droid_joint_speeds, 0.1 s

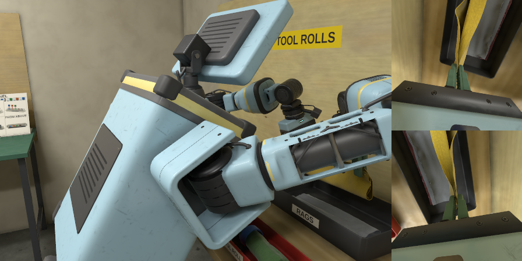R joints 150 41 -110 106 97 -71 -26, 555 -178 179, 30 8 -95, 95 -3 30, 6. L joints 125 21 -78 94 80 -92 -22, 567 47 177, 28 -10 -95, -96 4 -29, 4. Torso joints 347. Base. Camera -189 -721 501, 41 88 -24, 91 -42 -2

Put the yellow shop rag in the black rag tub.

[-0.18, 0.07, -0.03, -0.20, -0.01, 0.07, -0.30, 0.96, -0.10, -0.23, -0.07, -0.31, -0.08, 0.07, -0.04, 1.00, 0.000, 0.000, 0.000, 0.00]
